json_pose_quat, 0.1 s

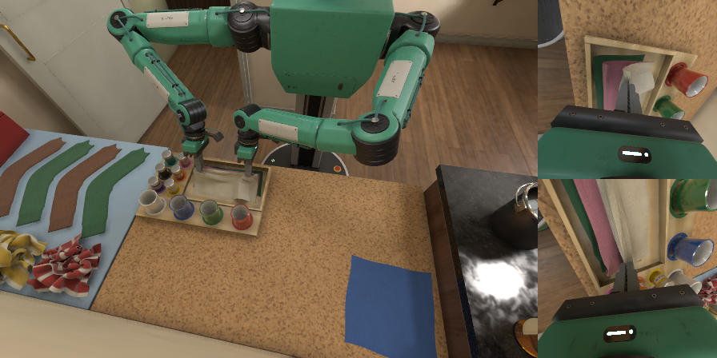R 409 -386 69, 36 -1 -93, 93 -1 36, 2. L 407 -203 71, 35 -2 -93, 93 -1 35, 2. Base. Camera 872 -23 817, -51 -12 -85, -18 98 -3
{"right": {"position": [0.409, -0.386, 0.069], "rotation": [0.133, 0.699, 0.691, 0.127], "gripper": 0.002}, "left": {"position": [0.407, -0.203, 0.071], "rotation": [0.133, 0.699, 0.692, 0.122], "gripper": 0.002}, "base": [0.000, 0.000, 0.000]}

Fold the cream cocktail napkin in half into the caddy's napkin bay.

{"right": {"position": [0.396, -0.386, 0.054], "rotation": [0.172, 0.691, 0.684, 0.160], "gripper": 0.000}, "left": {"position": [0.394, -0.203, 0.057], "rotation": [0.168, 0.688, 0.687, 0.163], "gripper": 0.000}}
